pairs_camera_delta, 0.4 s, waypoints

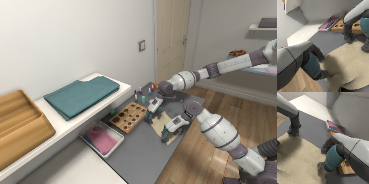R 125 204 971, 11 86 50, -87 33 -37, 49, tips 21 23 153, 30 93 155, 6 93 155. L 211 282 842, 4 79 61, 91 -28 31, 50, tips 21 -23 153, 30 -93 155, 6 -93 155. Base. Camera 755, -9 -82 -57

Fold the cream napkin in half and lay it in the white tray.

R: position x=+0 y=+0 z=+0 rotation rx=+0.1 ry=+0.0 rz=+0.0 grip=+1 thumb thumb_x=+0 thumb_y=+0 thumb_z=+0 index index_x=+0 index_y=+0 index_z=+0 middle middle_x=+0 middle_y=+0 middle_z=+0 | L: position x=+0 y=+2 z=+1 rotation rx=+0.1 ry=+0.0 rz=+0.0 grip=+1 thumb thumb_x=+0 thumb_y=+0 thumb_z=+0 index index_x=+0 index_y=+0 index_z=+0 middle middle_x=+0 middle_y=+0 middle_z=+0 | base forward=+0 left=+0 turn_left=+0.0
